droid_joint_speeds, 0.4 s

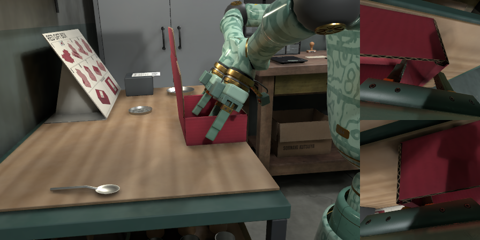R joints 108 39 -114 122 69 -83 120, 530 -151 894, 60 1 -80, -2 100 -1, 9. L joints 110 15 -112 110 89 -97 128, 524 58 901, 54 14 -83, -1 99 16, 62. Torso joints 263. Base. Camera 628 738 1163, -5 -95 -32, -100 7 -4

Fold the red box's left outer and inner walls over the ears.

[0.00, 0.00, 0.00, 0.00, 0.00, 0.00, 0.00, 0.93, 0.00, -0.03, -0.06, 0.04, -0.11, -0.06, 0.12, 0.43, 0.000, 0.000, 0.000, 0.000]
